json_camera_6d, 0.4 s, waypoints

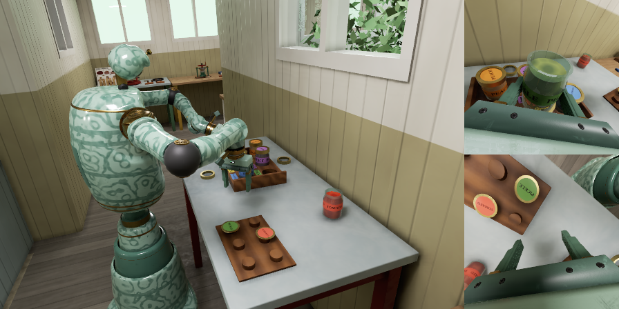R 18 113 1068, 6 91 41, -89 -13 43, 78. L 26 -70 1401, 93 35 -10, -24 40 -89, 67. Base. Camera 662, -6 -92 -40
{"right": {"position": [0.018, 0.113, 1.068], "rotation": [-0.442, 0.389, -0.808, -0.895, -0.131, 0.427], "gripper": 0.078}, "left": {"position": [0.026, -0.070, 1.401], "rotation": [0.272, -0.848, -0.455, -0.243, 0.397, -0.885], "gripper": 0.067}, "base": [0.000, 0.000, 0.000]}

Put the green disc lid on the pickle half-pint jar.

{"right": {"position": [-0.008, 0.210, 1.009], "rotation": [-0.207, 0.400, -0.893, -0.976, -0.027, 0.214], "gripper": 0.078}, "left": {"position": [0.025, -0.071, 1.401], "rotation": [0.270, -0.849, -0.455, -0.242, 0.397, -0.885], "gripper": 0.055}, "base": [0.000, 0.000, 0.000]}
